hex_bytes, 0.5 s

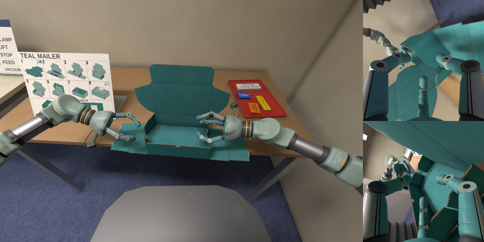R 78 437 388, -93 20 31, 19 98 -6, 54, tips 0 -35 146, 30 18 147, -30 18 146. L -186 452 357, 88 48 -8, -47 88 4, 56, tips 0 36 146, 31 -18 147, -31 -18 147. Base. Head -1 47. Camera 1340, 0 73 68, 100 0 0

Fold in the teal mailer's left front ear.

8008008008008008006D98008008008008008007F28077FD7306F59FD8008008009BC800800800800800800800800800800800800800800
